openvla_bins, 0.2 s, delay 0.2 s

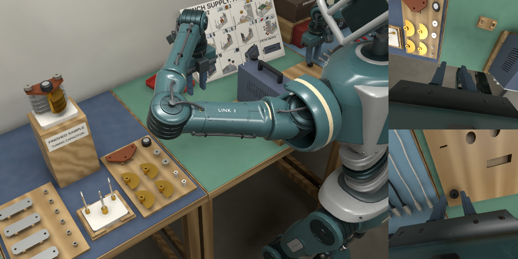R 480 -289 1727, 5 74 67, -83 41 -39, 34. L 6 -121 1226, 4 74 67, 82 -41 40, 34. Base. Camera 1001, -4 -74 -67

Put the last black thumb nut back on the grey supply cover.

127 131 130 127 126 128 78 128 128 128 128 128 128 78 128 128 128
